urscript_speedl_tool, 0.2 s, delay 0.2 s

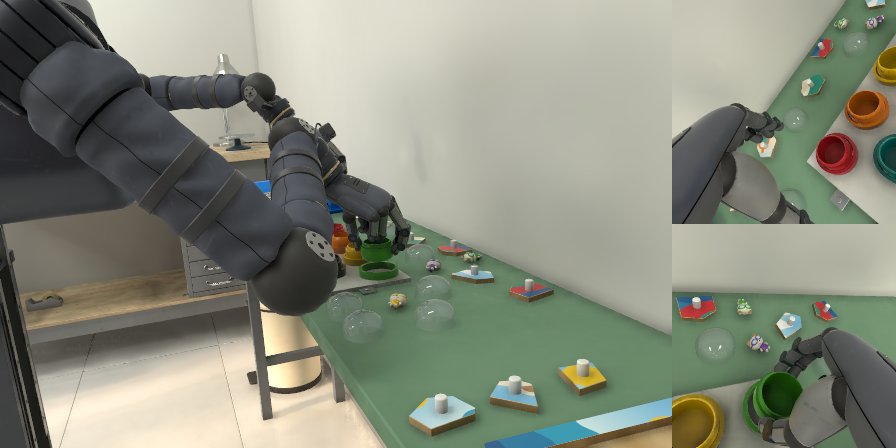R 51 241 882, 10 96 27, 94 0 -34, 47, tips 16 14 124, 24 75 125, 6 77 125, -10 43 56, -22 42 51. L -61 165 1174, 0 100 0, -99 0 13, 96, tips 15 12 123, 21 -106 124, 4 -106 125, -13 -107 122, -28 -104 102. Base. Camera 301, -2 22 97, 100 8 0

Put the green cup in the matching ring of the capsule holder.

speedl(in_tool([0.000, -0.002, 0.003, 0.00, 0.00, 0.00]), a=5) # right
rq_move(169) # right
set_thumb([0.000, 0.000, 0.000]) # right
set_index([0.000, 0.000, 0.000]) # right
set_middle([0.000, 0.000, 0.000]) # right
set_ring([0.000, 0.000, 0.000]) # right
set_little([0.000, 0.000, 0.000]) # right
speedl(in_tool([0.000, 0.000, 0.000, 0.00, 0.00, 0.00]), a=5) # left
rq_move(0) # left
set_thumb([0.000, 0.000, 0.000]) # left
set_index([0.000, 0.000, 0.000]) # left
set_middle([0.000, 0.000, 0.000]) # left
set_ring([0.000, 0.000, 0.000]) # left
set_little([0.000, 0.000, 0.000]) # left
set_base([0.000, 0.000, 0.00])
